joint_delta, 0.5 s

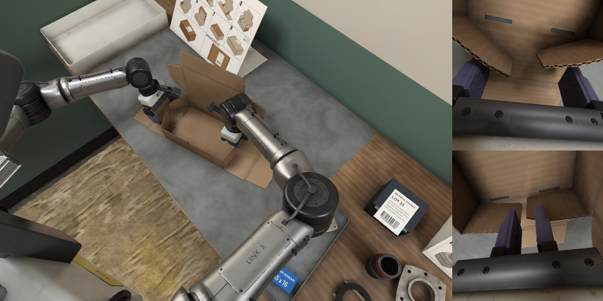R joints 85 24 -103 83 86 -75 -28, 581 -107 76, 1 0 -100, 100 -3 1, 21. L joints 62 37 -73 82 83 -75 -52, 585 184 41, -1 -33 -94, -100 3 0, 94. Torso joints 364. Base. Camera 193 -299 878, 38 23 -90, 48 -88 -2

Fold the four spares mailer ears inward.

R490497497494503504495501 L547370430458417449621500 T499 B500500500
